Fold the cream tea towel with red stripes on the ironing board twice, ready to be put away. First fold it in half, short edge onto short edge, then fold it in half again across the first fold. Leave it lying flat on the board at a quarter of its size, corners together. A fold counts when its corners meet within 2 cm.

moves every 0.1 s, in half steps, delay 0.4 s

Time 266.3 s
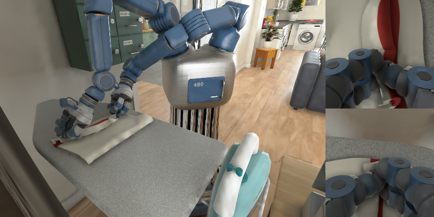C527 R417580376443566451425482563000t500494611i516506613m483510615e455471425 L450581412470562428422527556000t500508611i516494612m484490615e532507441

R494468507t500481502 L491468508t500520503m500482502
R491454508t500488500i500512501m500513501 L491454510
R494438507i500507500 L492438506
R497426503 L495428505
R498424501 L497424503
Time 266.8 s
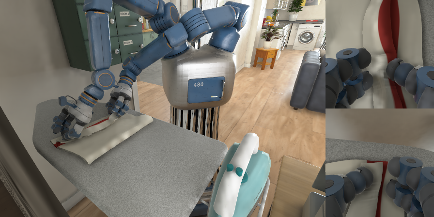C527 R417578376443566451425482563027t500474616i515524617m485524617e456467427 L449578413470562428422527556028t500526615i516475617m485475617e531504441

R499434502 L499432502e509466492
R500460500 L500460500
hold
L499500498
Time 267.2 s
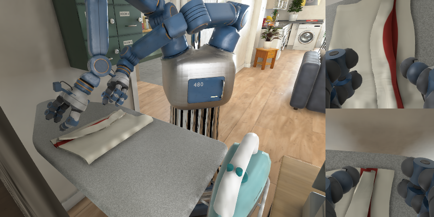C527 R415564377443566451425482563044t500466616i515533617m485533618e458455433 L448564414469562428422527556044t500534616i516467617m485467618e532494440

hold
R500500500 L499502502
R502512501503500503500 L503512503504500507500
R501526502508500509500 L503526503509500513500
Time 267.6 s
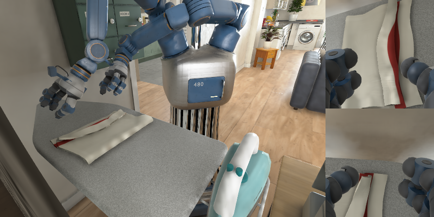C527 R415557377443566451425482563045t500465616i515533617m485533618e459451435 L448557414470562428422527556045t500535616i516467617m485467618e534492439

R500532500511500512500 L504534501512500516500
R502534499511500513500 L503534503512500516500
R502536501511500513500 L503536503514500516500
R501538502511500513500 L503540503513500518500
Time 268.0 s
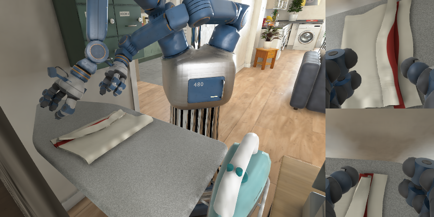C527 R415559377442566452425480563046t500465616i515533617m485533618e460454433 L448559414468563429421524557045t500535616i516467617m485467618e535494438

R501538502511500513500 L503540503513500518500
R502540501511500513500 L503540503513500518500
R499540502508500509500 L499540502
R495538505 L497538503503502503500
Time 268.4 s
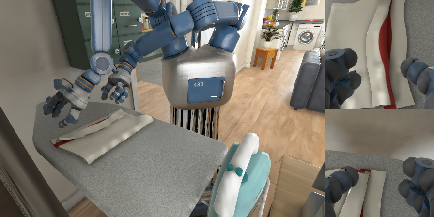C527 R416566377436564457427467561046t500465616i515533617m485533618e463461425 L448567415460565435419508558045t500535616i516467617m485467618e539499434

R489526509 L490526507
R487514511 L484514514
R484506514 L478504519
R478500519 L473500521
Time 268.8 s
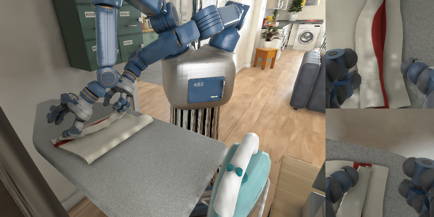C527 R416575377431561461430458558046t500465616i515533617m485533618e465470420 L449576415453564440419495558045t500535616i516467617m485467618e541506433

R473498521 L471498523e470490527
R471498521 L468498524e467488530
R471496523 L468494524
R471490521 L471492523
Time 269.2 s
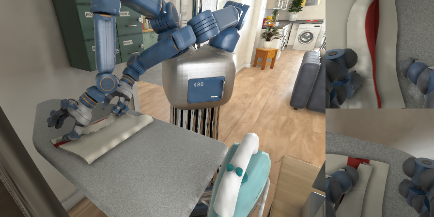C527 R412578380431561461430458558046t500465616i515533617m485533618e462471421 L445579418453565440419495559045t500535616i516467617m485467618e537508437

R474476518 L474480520
R481464515 L479466517
R489440509 L490442507
R499422502 L499424502
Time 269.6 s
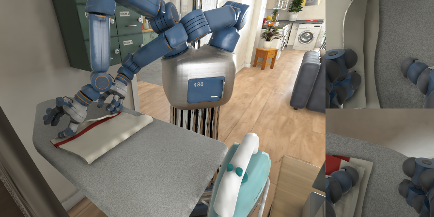C527 R406578384431561462430458558046t500465616i515533617m485533618e458470424 L438578423453565440419495559045t500535616i516467617m485467618e530507443

R507416496 L507422498
R508424494 L507430498
R503454497 L503458497
R500486500
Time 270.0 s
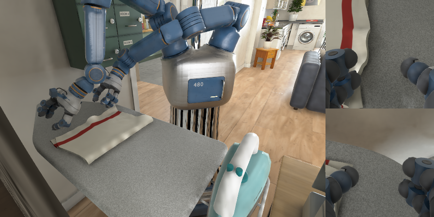C527 R402568387431561461430458558046t500465616i515533617m485534618e459460429 L434568425453565440419495559045t500535616i516467617m485467618e529500443

L498500499
hold
R502502501 L506504500
R510520501 L534522499499500502500
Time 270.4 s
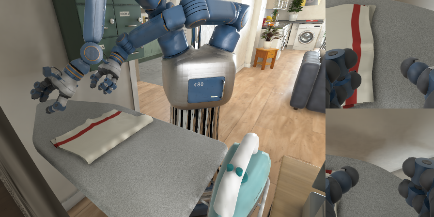C527 R404555386431561461430458558046t500465616i515533617m485534618e462452433 L435557425452565440419495559045t500535616i516467617m485467618e531493442

R517540499501500502500 L562540495501500502500e541516460
R520556497 L574554494
R520560497501500502500 L573560494501500502500
R518558501501500502500 L563560497501500502500
